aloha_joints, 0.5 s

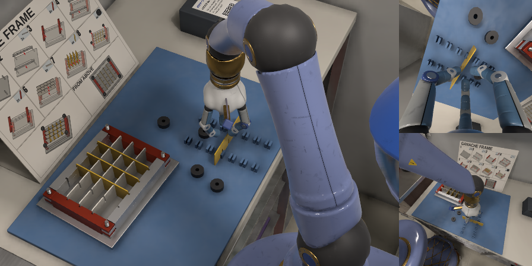R joints 23 24 -19 115 11 43 -49, 379 -254 891, 0 0 -100, 100 2 0, 21, tips 0 -18 147, 16 9 147, -16 9 146. Torso joints 503. Base. Camera 6 505 1912, 31 -55 -78, -88 -48 -2
[0.393, 0.422, -0.332, 2.008, 0.200, 0.745, -0.862, 0.15, 0.000, -0.018, 0.147, 0.016, 0.009, 0.147, -0.016, 0.009, 0.146, 0.503, 0.000, 0.000, 0.000]

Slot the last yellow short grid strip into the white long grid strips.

[0.400, 0.446, -0.329, 2.013, 0.204, 0.720, -0.867, 0.15, 0.000, -0.018, 0.147, 0.016, 0.009, 0.147, -0.016, 0.009, 0.146, 0.503, 0.000, 0.000, 0.000]
